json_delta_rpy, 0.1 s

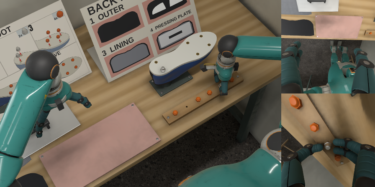R 461 -345 21, 0 0 -100, 88 -48 0, 21, tips 0 -20 130, 12 18 131, -12 19 131. L 455 224 357, 0 0 -100, 0 -100 0, 126, tips 0 75 145, 12 -74 147, -12 -74 147. Base. Camera -151 303 1386, 46 -24 -85, -52 -86 -4

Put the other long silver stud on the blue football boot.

{"right": {"position": {"x": 0.0, "y": 0.0, "z": -0.5}}}
